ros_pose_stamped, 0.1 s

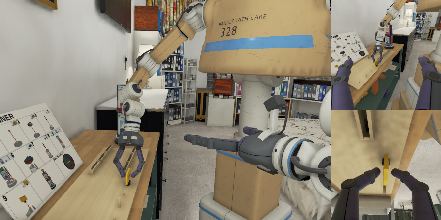R 370 -249 851, 28 31 -91, -74 67 0, 20, tips 0 -19 146, 0 18 146. L 382 136 1091, -26 -96 -7, -97 26 1, 126, tips 0 75 146, 0 -74 147. Base. Camera 769 410 1223, -64 -75 -18, -76 64 3
right_pose: {position: {x: 0.3695, y: -0.2490, z: 0.8507}, orientation: {x: -0.394, y: 0.894, z: 0.087, w: 0.194}}
right_gripper: {position: 0.0204}
right_thumb: {thumb_x: 0.0000, thumb_y: -0.0186, thumb_z: 0.1463}
right_index: {index_x: 0.0000, index_y: 0.0184, index_z: 0.1462}
left_pose: {position: {x: 0.3818, y: 0.1362, z: 1.0907}, orientation: {x: 0.448, y: -0.578, z: 0.410, w: 0.545}}
left_gripper: {position: 0.1261}
left_thumb: {thumb_x: 0.0000, thumb_y: 0.0746, thumb_z: 0.1460}
left_index: {index_x: 0.0000, index_y: -0.0741, index_z: 0.1465}
base: {forward: 0.0000, left: 0.0000, turn_left: 0.000}

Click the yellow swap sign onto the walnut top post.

right_pose: {position: {x: 0.3694, y: -0.2485, z: 0.8482}, orientation: {x: -0.394, y: 0.894, z: 0.086, w: 0.195}}
right_gripper: {position: 0.0206}
right_index: {index_x: 0.0000, index_y: 0.0186, index_z: 0.1461}
left_pose: {position: {x: 0.3818, y: 0.1364, z: 1.0907}, orientation: {x: 0.449, y: -0.578, z: 0.410, w: 0.545}}
base: {forward: -0.0001, left: 0.0000, turn_left: 0.000}
